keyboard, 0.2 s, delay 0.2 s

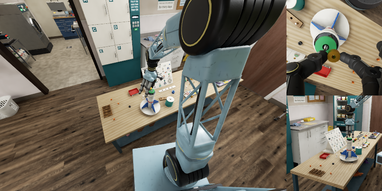R 60 559 608, -1 100 -1, -64 -1 -77, 22, tips 0 -25 176, 30 95 177, 0 20 178, -30 102 174. Base. Camera 877, 0 74 68, 100 0 0

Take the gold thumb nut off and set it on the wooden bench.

> a8 s8 e17 x15
